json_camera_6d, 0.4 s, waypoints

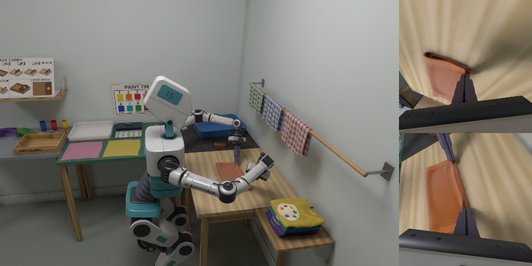R 300 296 1668, -23 54 81, 91 42 -2, 2. L 255 193 1873, -3 99 -11, 78 9 62, 2. Base. Camera 1024, 2 -90 -44
{"right": {"position": [0.300, 0.296, 1.668], "rotation": [0.348, -0.730, 0.588, 0.909, 0.415, -0.023], "gripper": 0.002}, "left": {"position": [0.255, 0.193, 1.873], "rotation": [-0.622, 0.061, 0.781, 0.783, 0.093, 0.616], "gripper": 0.002}, "base": [0.000, 0.000, 0.000]}

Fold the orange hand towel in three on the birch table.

{"right": {"position": [0.309, 0.298, 1.664], "rotation": [0.349, -0.729, 0.589, 0.909, 0.416, -0.024], "gripper": 0.012}, "left": {"position": [0.263, 0.191, 1.879], "rotation": [-0.625, 0.052, 0.779, 0.780, 0.095, 0.619], "gripper": 0.017}, "base": [0.000, 0.000, 0.000]}
